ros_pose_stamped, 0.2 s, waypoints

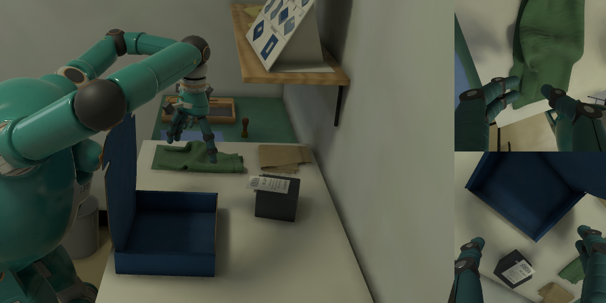R 445 -144 237, 0 0 -100, -67 74 0, 126, tips 0 -75 146, 12 74 147, -12 74 147. L 412 327 101, -5 -31 -95, -17 -93 31, 29, tips 0 24 145, 12 -23 146, -12 -23 147. Base. Camera 474 -1273 765, 4 90 -43, 100 -3 4
right_pose: {position: {x: 0.4454, y: -0.1439, z: 0.2366}, orientation: {x: 0.357, y: -0.934, z: 0.000, w: 0.002}}
right_gripper: {position: 0.1261}
right_thumb: {thumb_x: 0.0000, thumb_y: -0.0749, thumb_z: 0.1456}
right_index: {index_x: 0.0115, index_y: 0.0736, index_z: 0.1467}
right_middle: {middle_x: -0.0115, middle_y: 0.0736, middle_z: 0.1467}
left_pose: {position: {x: 0.4116, y: 0.3268, z: 0.1013}, orientation: {x: 0.984, y: -0.088, z: -0.010, w: 0.157}}
left_gripper: {position: 0.0295}
left_thumb: {thumb_x: 0.0000, thumb_y: 0.0238, thumb_z: 0.1455}
left_index: {index_x: 0.0115, index_y: -0.0227, index_z: 0.1464}
left_middle: {middle_x: -0.0115, middle_y: -0.0228, middle_z: 0.1465}
base: {forward: 0.0000, left: 0.0000, turn_left: 0.000}

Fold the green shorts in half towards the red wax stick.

right_pose: {position: {x: 0.4454, y: -0.1438, z: 0.2367}, orientation: {x: 0.357, y: -0.934, z: -0.001, w: 0.002}}
left_pose: {position: {x: 0.4036, y: 0.3139, z: 0.1017}, orientation: {x: 0.990, y: -0.089, z: -0.007, w: 0.108}}
left_gripper: {position: 0.0294}
left_thumb: {thumb_x: 0.0000, thumb_y: 0.0239, thumb_z: 0.1454}
left_index: {index_x: 0.0115, index_y: -0.0226, index_z: 0.1463}
